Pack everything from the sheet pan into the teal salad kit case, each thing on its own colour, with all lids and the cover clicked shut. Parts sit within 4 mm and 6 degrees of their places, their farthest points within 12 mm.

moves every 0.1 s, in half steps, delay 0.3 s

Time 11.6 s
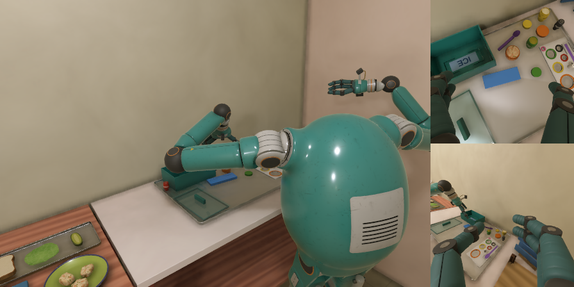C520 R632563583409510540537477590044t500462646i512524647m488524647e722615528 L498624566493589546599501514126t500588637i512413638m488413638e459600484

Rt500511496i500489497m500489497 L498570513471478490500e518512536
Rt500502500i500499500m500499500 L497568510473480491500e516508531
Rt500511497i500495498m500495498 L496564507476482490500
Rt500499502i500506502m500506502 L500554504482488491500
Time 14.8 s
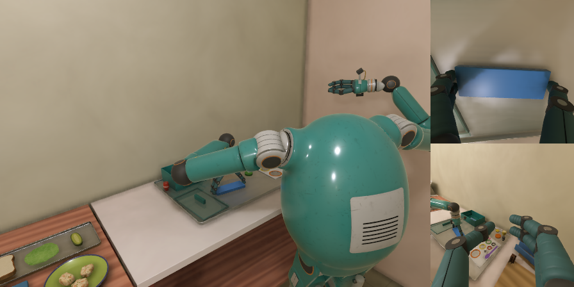C520 R632563582409510540537477590024t500479645i512520647m488520647e722615528 L504665548499600504591500542126t500584641i512418642m488418642e462613485

Lt500483507i500514505m500514505
hold
L500500500
L500490500
L499474502
L493452505
L484438510500498500500e495476509
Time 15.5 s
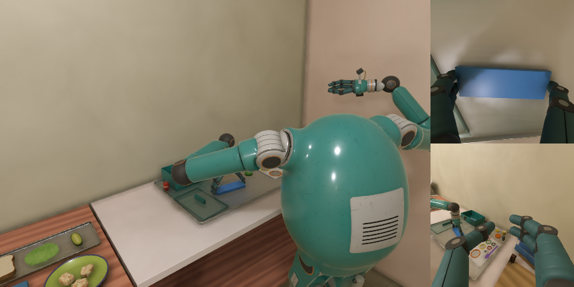C520 R632563583409510540537477590024t500479645i512520647m488520647e722615528 L504665548499600503591500542126t500583641i512420643m488420643e462613485

L466436518500494500500
L448440527500492500500
L433448538500492500500
L424458542500492500500
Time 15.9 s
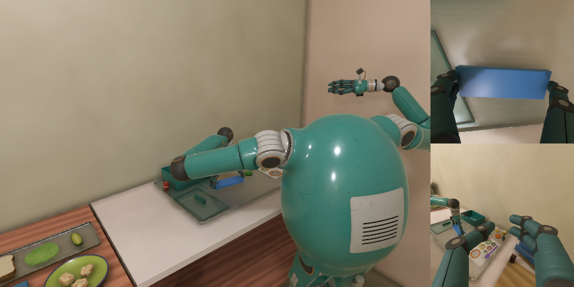C520 R632563582409510540537477590024t500479645i512520647m488520647e722615528 L503656549499600504591500542126t500583641i512421643m488420643e461609486

L416466545499492502500
L414474546501492503500
L415482547502492501500t500481507i500512505m500512505
L415490547502492501500
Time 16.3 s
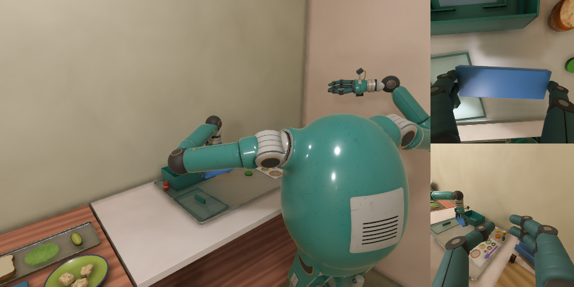C520 R632563583409510540537477590024t500479645i512520647m488520647e722615528 L489645556499600503588499548126t500583641i512421643m488420643e460602488

L422502543500492500500
L433514538499492502500
L449530530501494503500
L463542519501494503500t500483506i500514505m500515505
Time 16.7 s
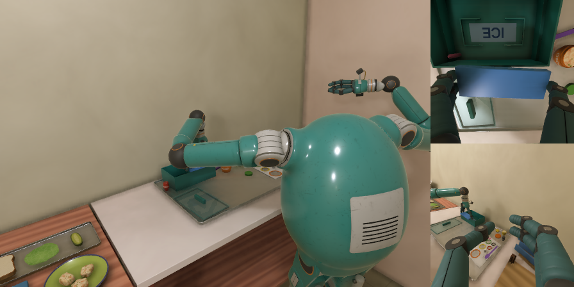C520 R632563583409510540537477590024t500479645i512520647m488520647e722615528 L470641567499600503585499553126t500583641i512420643m488419643e461599492

L479542510
L491532504502498501500
L497518501
hold
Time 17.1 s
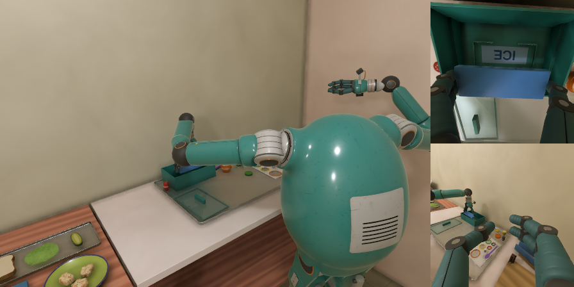C520 R632563583409510540537477590024t500479645i512520647m488520647e722615528 L458647573498600503582500557126t500582641i512419643m488419643e463600498

hold
hold
L495512509
L488524514498498499500
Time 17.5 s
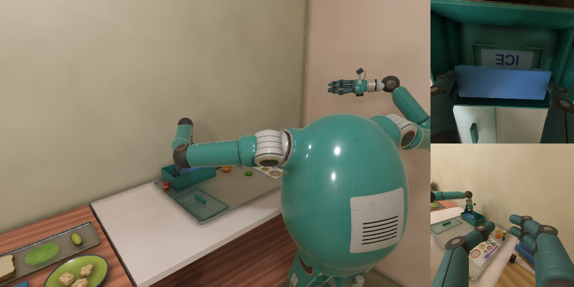C520 R632563583409510540537477590024t500479645i512520647m488520647e722615528 L457651574498600503581500558126t500583641i512420643m488420643e464602498

L492532512
L495534504
L498534499
L501528498
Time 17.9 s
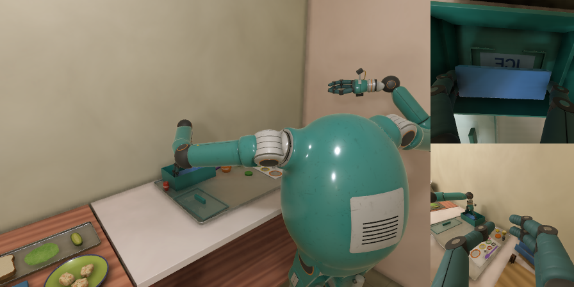C520 R632563583409510540537477590024t500479645i512520647m488520647e722615528 L456655576498600503581500559126t500583641i512420643m488420643e465603500

L503522499
L500516500
L500512500
L500510500
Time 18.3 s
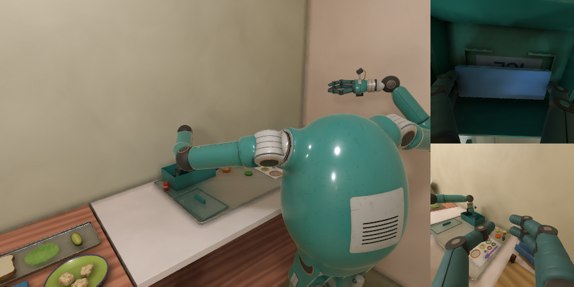C520 R632563583409510540537477590024t500479645i512520647m488520647e722615528 L456662576498600503581500559126t500583641i512420643m488420643e466606500

L501512498
hold
hold
hold
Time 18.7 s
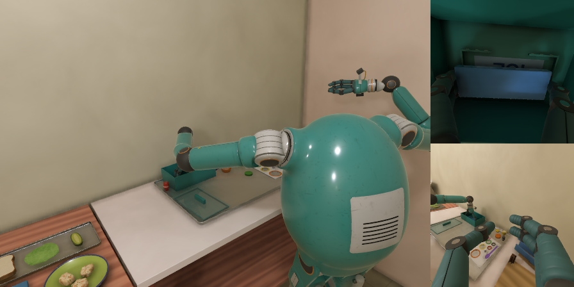C520 R632563582409510540537477590024t500479645i512520647m488520647e722615528 L456663576498600503581500559126t500583640i512420643m488420642e466607500

L500504500
L500496500
L500492500
L500486500
L500480500
L500482500
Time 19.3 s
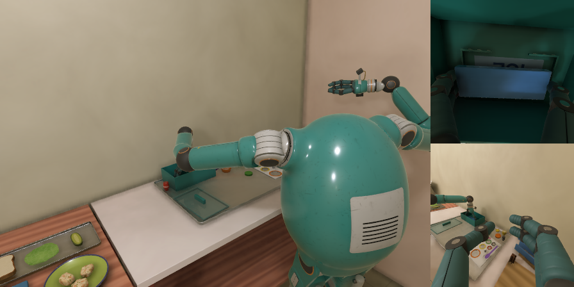C520 R632563583409510540537477590024t500479645i512520647m488520647e722615528 L456663576498600503581500559126t500583641i512420643m488420643e466606500

L500490500
L500496500t500482508i500512505m500513506
hold
hold
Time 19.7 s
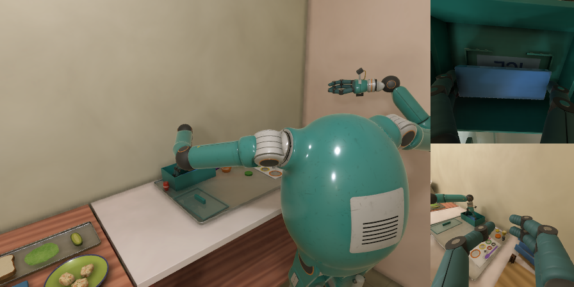C520 R632563582409510540537477590024t500479645i512520647m488520647e722615528 L456660576498600503581500559126t500583641i512420643m488420643e466605500

L501504498502500501500
L501510498504500502500
L499512497
L499510497
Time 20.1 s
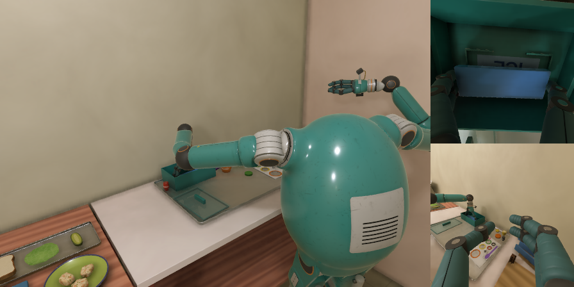C520 R632563583409510540537477590024t500479645i512520647m488520647e722615528 L456659576498600503581500559126t500582642i512419643m488419643e465605500

L500512500
L500514500e504514500
L500514500
L501514498
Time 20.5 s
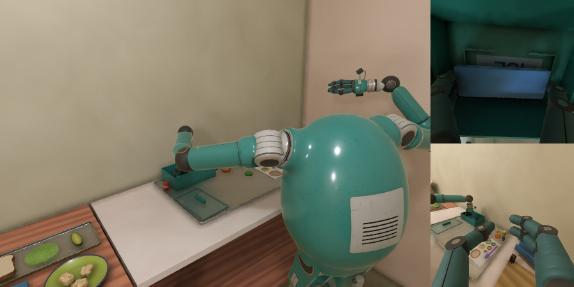C520 R632563583409510540537477590024t500479645i512520647m488520647e722615528 L456662575498600504581500559126t500582642i512419643m488419643e465606499

hold
hold
hold
hold
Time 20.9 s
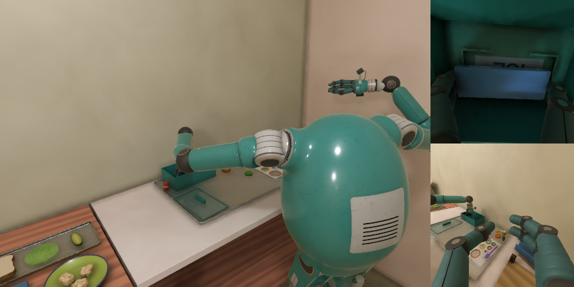C520 R632563582409510540537477590024t500479645i512520647m488520647e722615528 L456663576497600505581499559126t500583641i512419643m488419643e466607499

L501506498
L501500498
L500494500
L500488500
L500484500
L500482500
